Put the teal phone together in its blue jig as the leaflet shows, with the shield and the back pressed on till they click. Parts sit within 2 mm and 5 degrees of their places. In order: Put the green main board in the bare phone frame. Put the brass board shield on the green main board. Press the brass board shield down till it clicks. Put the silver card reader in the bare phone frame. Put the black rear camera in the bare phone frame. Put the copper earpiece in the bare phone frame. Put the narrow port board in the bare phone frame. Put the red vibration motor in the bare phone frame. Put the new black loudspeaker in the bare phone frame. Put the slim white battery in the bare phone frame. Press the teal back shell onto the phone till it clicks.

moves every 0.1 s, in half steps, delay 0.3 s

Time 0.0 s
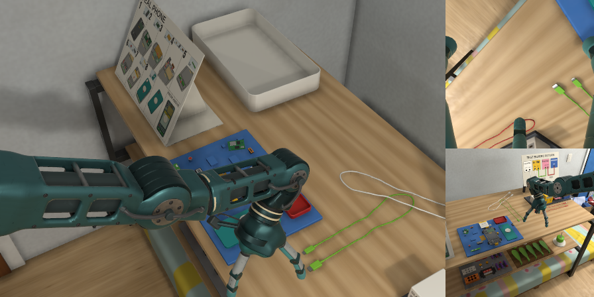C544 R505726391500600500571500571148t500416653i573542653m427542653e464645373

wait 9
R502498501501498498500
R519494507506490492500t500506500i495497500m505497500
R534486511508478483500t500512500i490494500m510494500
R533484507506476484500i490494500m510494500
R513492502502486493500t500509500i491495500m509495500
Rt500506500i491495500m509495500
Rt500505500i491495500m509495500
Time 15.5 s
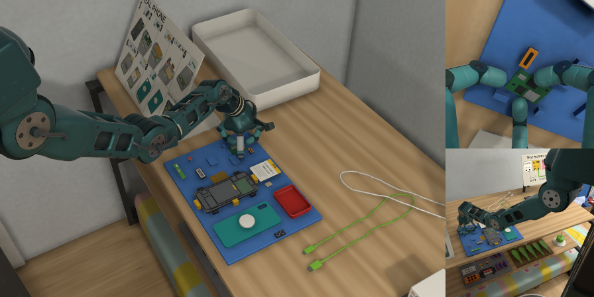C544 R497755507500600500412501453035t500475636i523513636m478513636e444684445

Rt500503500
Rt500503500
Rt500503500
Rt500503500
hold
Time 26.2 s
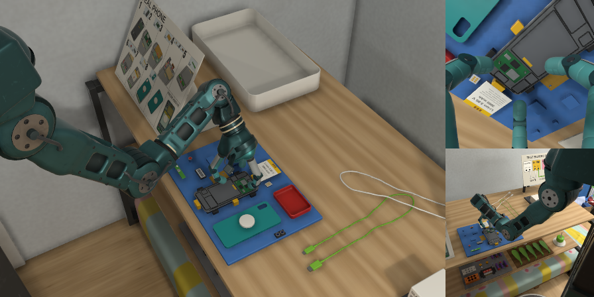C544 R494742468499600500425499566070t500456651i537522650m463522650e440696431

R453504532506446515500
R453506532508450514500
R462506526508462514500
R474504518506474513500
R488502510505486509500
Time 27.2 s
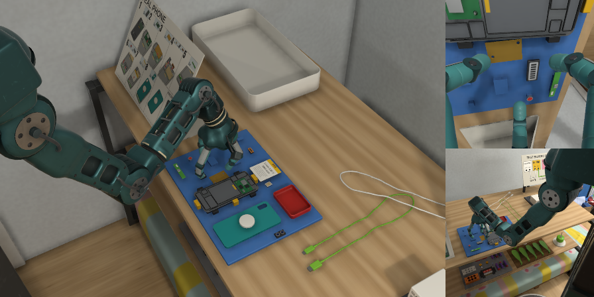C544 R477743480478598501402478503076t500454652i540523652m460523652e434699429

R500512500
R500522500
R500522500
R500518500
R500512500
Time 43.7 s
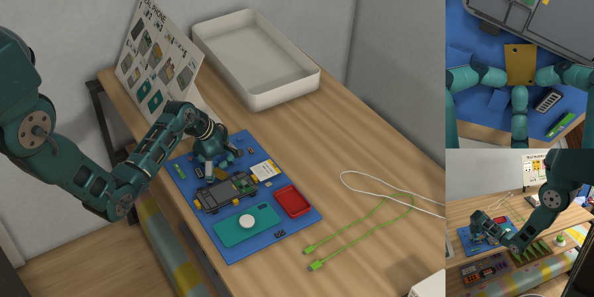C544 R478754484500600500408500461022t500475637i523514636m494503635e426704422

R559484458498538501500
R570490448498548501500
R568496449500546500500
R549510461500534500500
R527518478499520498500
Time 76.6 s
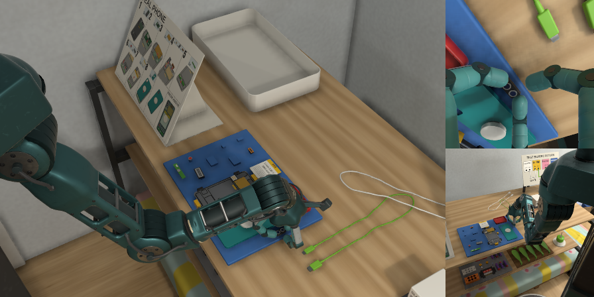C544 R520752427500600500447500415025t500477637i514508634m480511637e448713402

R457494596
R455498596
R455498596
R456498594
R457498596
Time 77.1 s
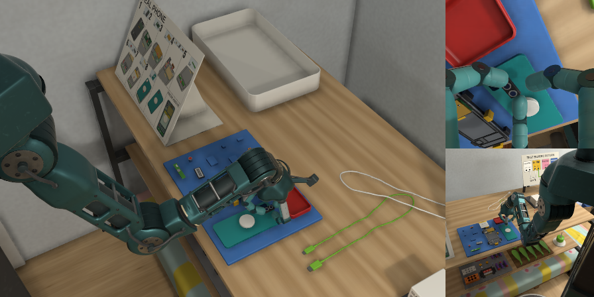C544 R513746443500600500447500415025t500477637i514508634m480511637e446713408

R458500591
R470510567
R482520539
R492518517
R497510503
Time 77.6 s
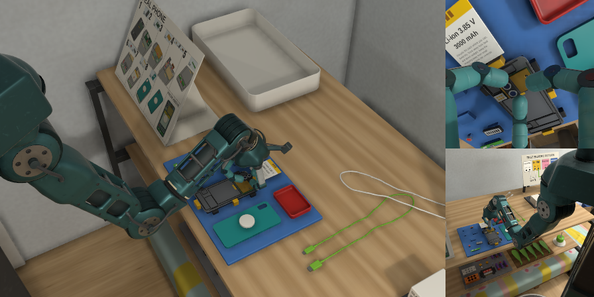C544 R501746468500600500447500415025t500477637i514508634m480511637e441713418

R499506498
R500502500500498500500
R500500500
hold
hold
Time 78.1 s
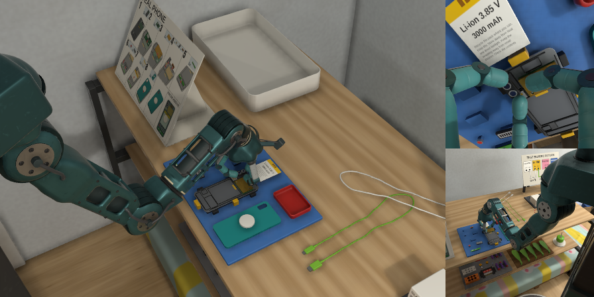C544 R499750474500600500447500415025t500477637i514508634m480511637e440713420

R500504500500504500500
R500506500500508500500
R500506500500506500500
R500504500
hold
hold
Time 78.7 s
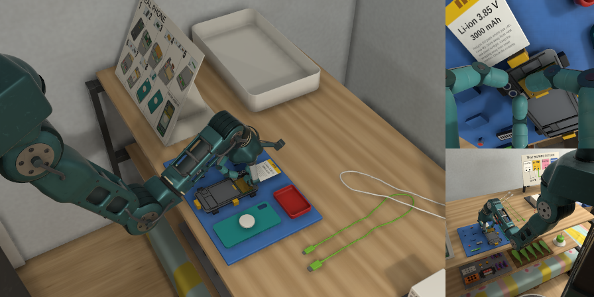C544 R499750474500600500445500416025t500477637i514508634m480511637e440713420

hold
Rt500502499m503498499
Rt500499500m501500500
Ri501501500m499501500
Rt500498500i502501500m498501500
Rt500497500i503502500m497502500
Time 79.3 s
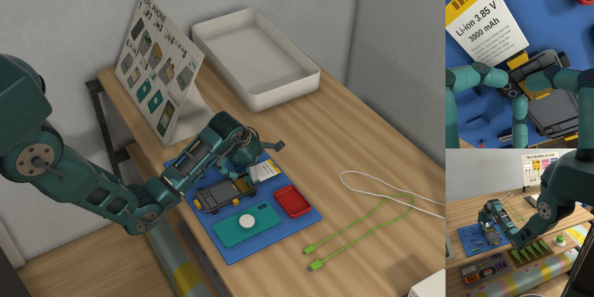C544 R499751474500600500444500417025t500477637i514508634m480511637e440713420

Ri507504502
hold
Ri505503502
hold
Rt500501499m500500499
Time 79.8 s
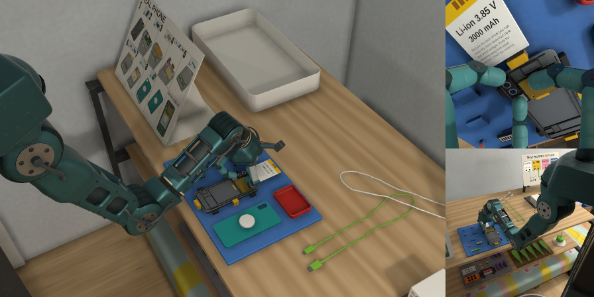C544 R499751474500600500444500417032t500474637i518511635m478513637e440713420

R500498500
R500494500
R500484500
R500472500
R500468500
R500472500
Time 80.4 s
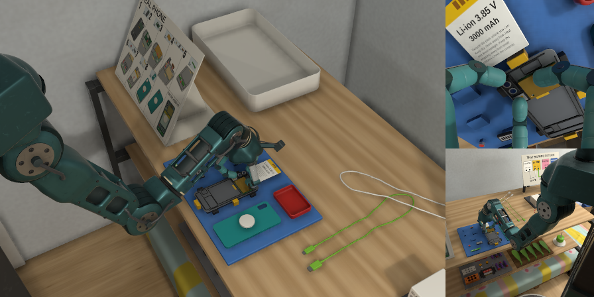C544 R499750474500600500444500417035t500474636i522513636m478513636e440713420

R500482500
hold
hold
hold
R501512502500496500500t500501500i499499500m501499500
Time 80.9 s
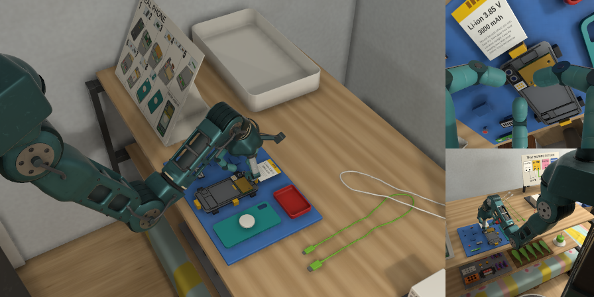C544 R499744474500600500444500417035t500474636i522513636m478513636e441712421

R501522504499492502500t500505498i494496497m506497497
R503522503494494514500t500501500i498499499m501499499
R503512503488498524500t500505498i493496497m506496497
R502506501490500517500t500500502i502501502m499501502
Rt500501500i498499500m503498500
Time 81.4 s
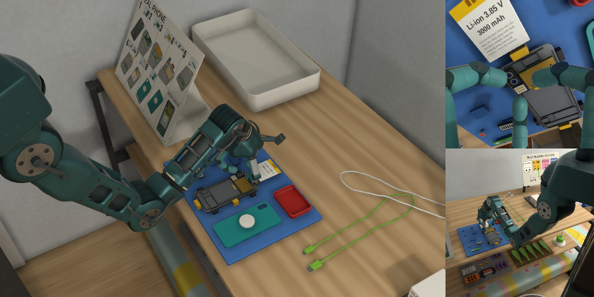C544 R499747474498600499447498415029t500477635i519511635m480511635e441712421

Rt500498501i504502502m498501502
R498498499500500500500m498501501
Rt500499501
hold
R502500501
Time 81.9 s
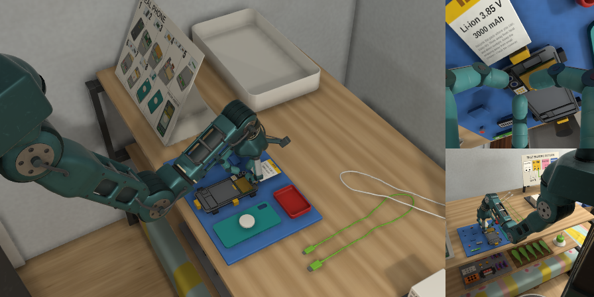C544 R499748474488599493448488415027t500477636i518511636m482510635e447708425

R502506501
R500514500
R500514500
R500510500
R498506499
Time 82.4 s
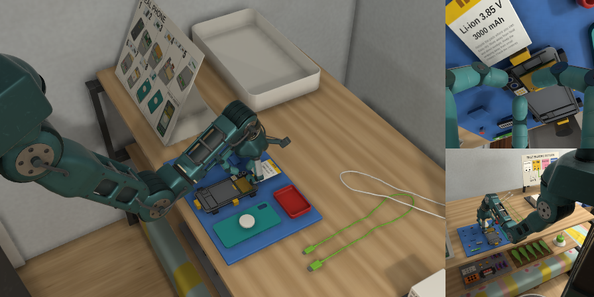C544 R499749474488599493448488415030t500477637i520512636m480512636e447708425

hold
R495500497
hold
R496500499
hold
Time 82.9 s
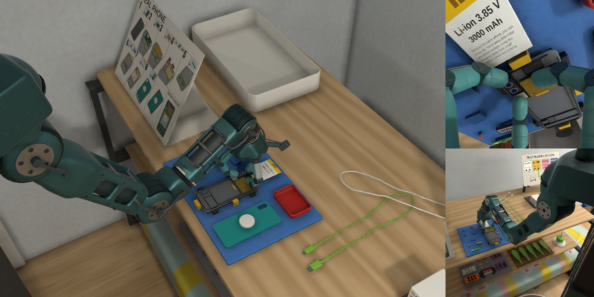C544 R498751474488599493448488415030t500477637i520512636m480512636e446709424

R498498499
R500494500t500501499
R500486500
R500478500501500498500
R500472500509500487500
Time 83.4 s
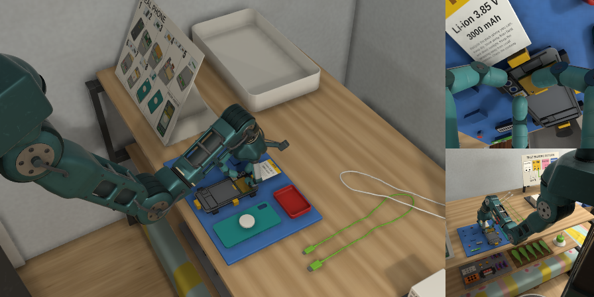C544 R498750474488599493448488415031t500476637i520512636m480512636e446709424

R498474499512500478500
R498484499509500481500
hold
hold
hold
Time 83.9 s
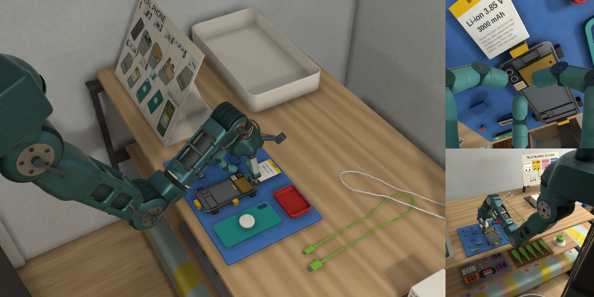C544 R498744474498600499447499415030t500477636i520512636m480512636e443711422

R500500500
R499498502
R502496514500492500500t500502499i497498498m503498498
R505496532500482500500t500500501i499500500m500500501
R509498554500468500500
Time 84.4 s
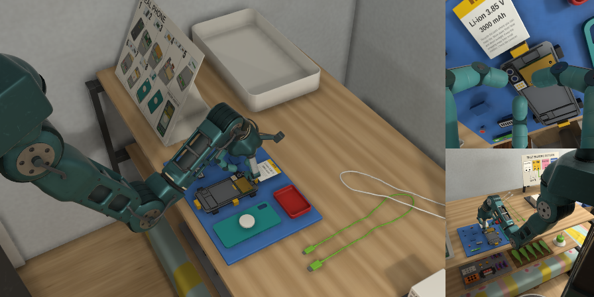C544 R498744474500600500447500415030t500477636i520512636m480512636e441712421

R512500571500458500500t500500501m499500501
R515504579500452500500
R512508578502452499500
R509508560502462499500
R505508540502474499500
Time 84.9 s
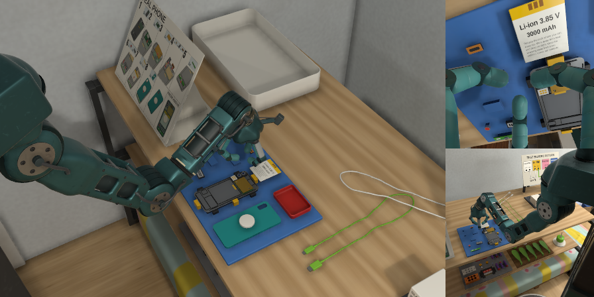C544 R500744487500600499472499404029t500477637i519511636m480511637e446707428

R504504520502486499500
hold
hold
hold
R500516500
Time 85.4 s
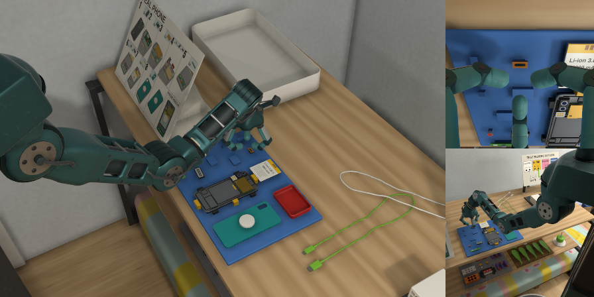C544 R502746499500600500498500400028t500478637i519511636m480511637e453697437

R499530498500502500500
R499530498
R500522500
R500516500
R498510501
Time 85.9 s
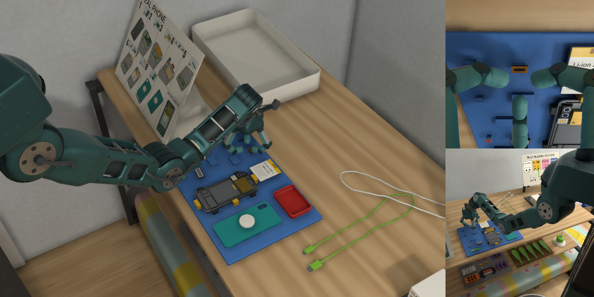C544 R502750499500600500497500400028t500478637i519511636m480511637e453698436

R500506500
R500502500
hold
hold
Rt500503500i498499500m502499500
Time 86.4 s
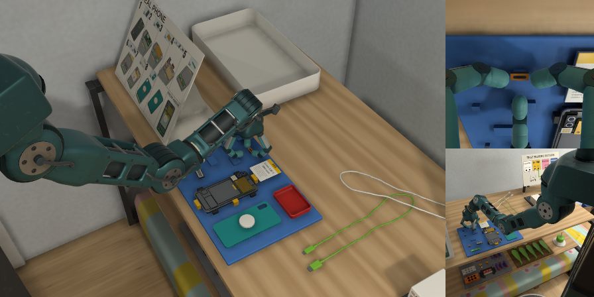C544 R502753499500600500497500400028t500478637i519511636m480511637e453698436

Rt500505500i496498500m504497500
Rt500505500
Rt500504500i496498500m504497500
Rt500500499i498499499m501499499
Rt500502497i495497497m503498498
Rt500503497i495497496m503499497
R500496500t500505498i494497497m503498498
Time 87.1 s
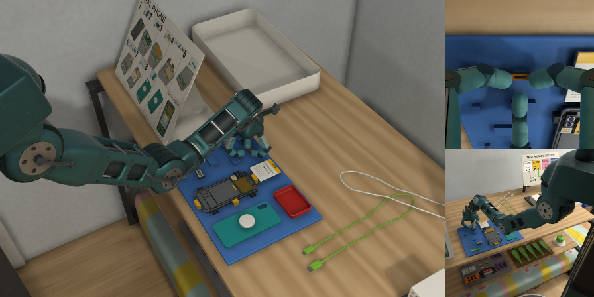C544 R502753499500600500497500400022t500481638i518510637m484509637e453698436

R500492500
R500486500t500504498
R499482498t500504497i494497496
R499478488
R499476469
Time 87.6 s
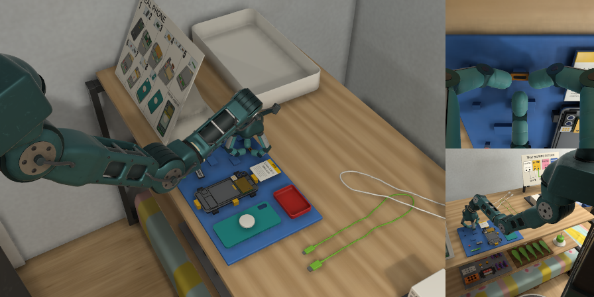C544 R502752499500600500497500400019t500481637i517510637m488507634e453698436

R498482436
R495490410
R495496395
R495500397
R495512424
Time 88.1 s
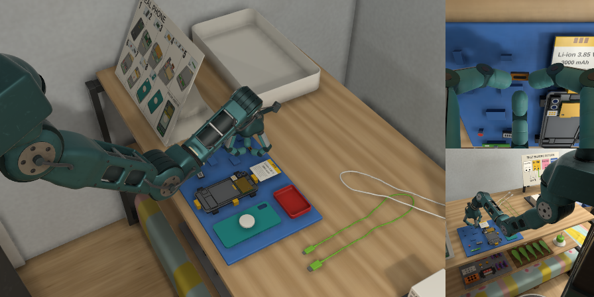C544 R502747491501600500497500400018t500481637i517510637m488507634e451702432

R498522457
R499520482
R501512496
R500504500498500501500
hold
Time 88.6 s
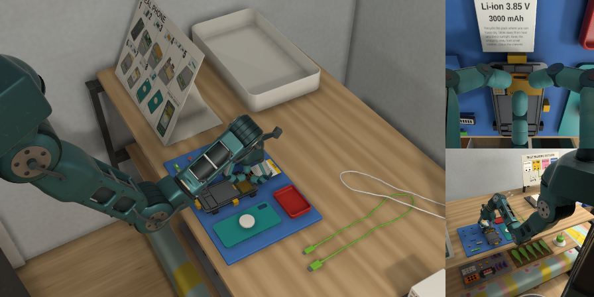C544 R501748470501600501497501400018t500481637i517510637m488507634e446711419

hold
hold
R501502502500496500500
R501506502500494500500
R502506499
R501504498
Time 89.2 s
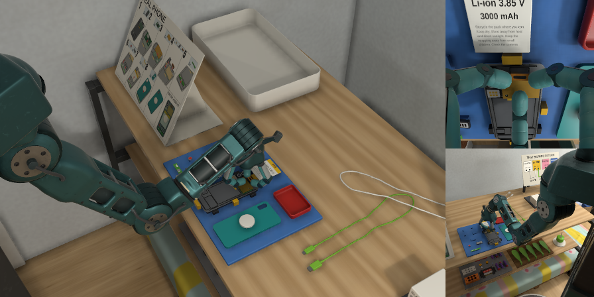C544 R501750469500600500497500400018t500481637i517510637m488507634e446711418

R500502500
hold
hold
hold
R498500499
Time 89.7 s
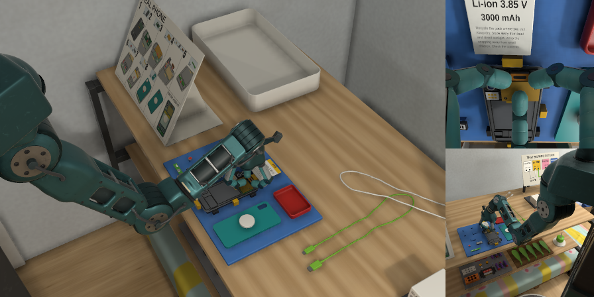C544 R501751469500600500499500400018t500481637i517510637m488507634e446711418

hold
hold
hold
R502502499
hold
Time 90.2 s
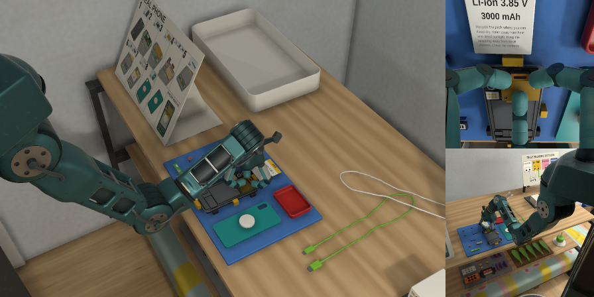C544 R501751469500600500499500400018t500481637i517510637m488507634e446711418

hold
Rt500502499i497498498
Rt500501500i499500500
Rt500499500i501501500m499501500
Rt500498500i502501500m498501500
Rt500497500i503502500m497502500
Rt500496500m497502500
Rt500496500i503502500
Ri501500500m497502500
R501498502t500499500m496502502
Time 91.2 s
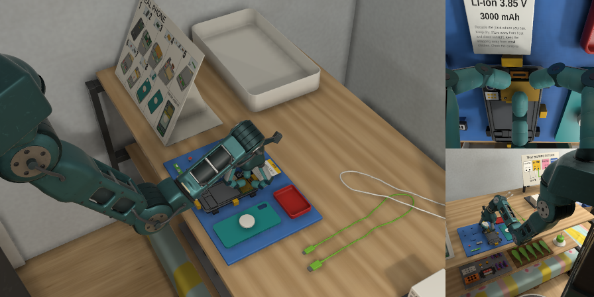C544 R501751469500600500499500400021t500480636i518511636m487508634e446711418

R500494500t500501500
R500484500m497502502
R500470500
R500466500i499500500
R500472500
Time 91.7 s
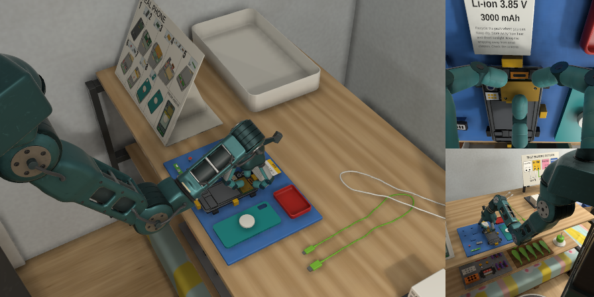C544 R501751469500600500499500400029t500476636i520512637m482510635e446711418

R500484500
R500492500
hold
hold
hold
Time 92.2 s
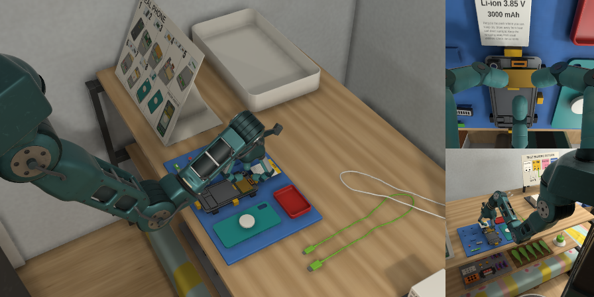C544 R501744469500600500499500400029t500477636i520511637m481511636e448710419

R496502507500484500500t500505500i496497500m504498501
R492504517500466500500
R486504525500448500500i495497500
R485504527500432500500t500504500i496498500m504498500
R487504527502424499500t500500499i498499498m503499498
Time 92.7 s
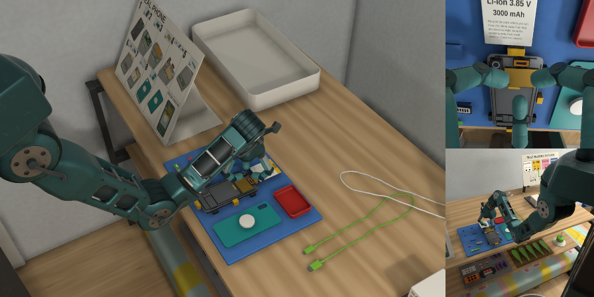C544 R500744470500600500508500400025t500479636i518511637m482510636e448709420

R493500527505422496500t500506496i491495493m509495493
R509488537511426488500t500499500i499500500m501500500
R525478549517430478500t500504498i494497497m506497497
R541478555518434468500t500499503i503502504m497502504
R551480554517438460500t500502499i498499499m502499499
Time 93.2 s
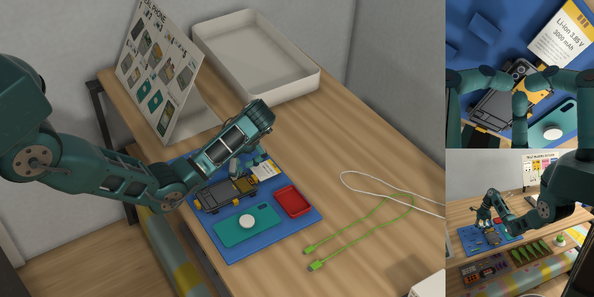C544 R498744477503600503567500426010t500485634i511506633m489506633e454703426

R554484543512440455500t500499502i503502503m497502503
R555490530505440453500
R553492518498438451500
R550494506492438450500
R543492498485438454500
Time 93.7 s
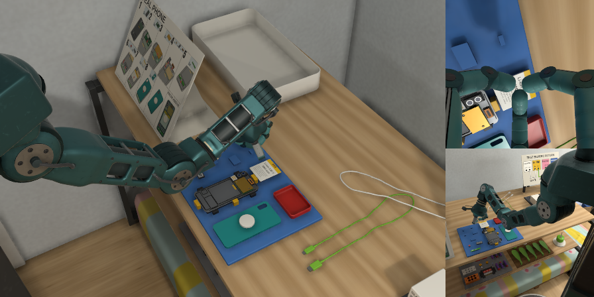C544 R510739491528593525594478475010t500485635i511506635m489506635e459695433

R538494493479438458500
R532496487474438462500
R525498480469438465500
R517498474464438471500
R509500468460438476500
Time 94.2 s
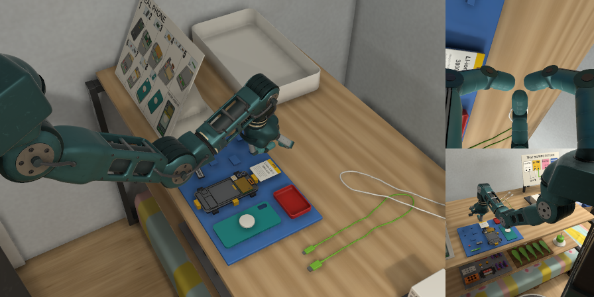C544 R523737492546580538575442533013t500485636i513507637m487507637e459694435

R502502464455438482500
R493502462454438486500
R484502459452440493500
R473504456451440497500
R459506458451440504500
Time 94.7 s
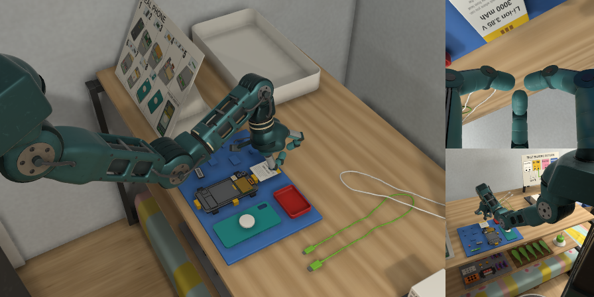C544 R526737483542583535525452584013t500485636i513507637m487507637e458695436

R445508460453440510500
R428512467459438516500
R413518473464436521500
R403526482469436523500
R397532490476434524500
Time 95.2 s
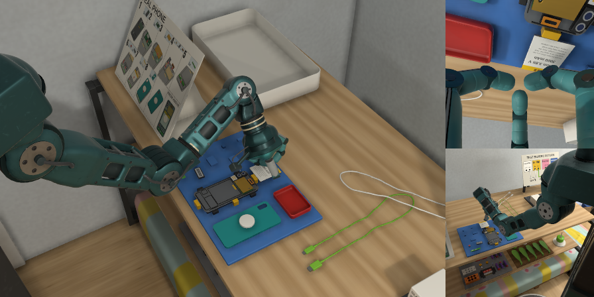C544 R515739471525596516471492595013t500485636i513507637m487507637e451700436

R406526505485430519500
R420516517491426513500
R429506527495424506500
R431502535499422502500
R428500538501422502500
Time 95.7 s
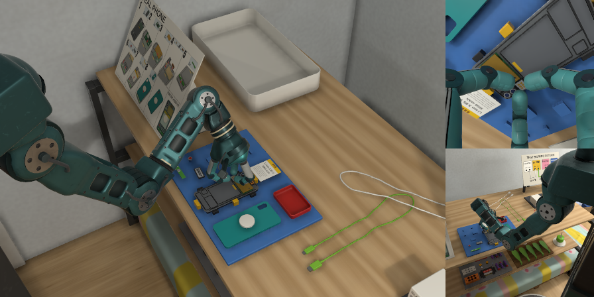C544 R489745469502600501420501560013t500485636i513507637m487507637e437710430

R422500539500422500500
R414500540500422500500
R411498538501426502500
R425498530501442502500
R447500519502460501500
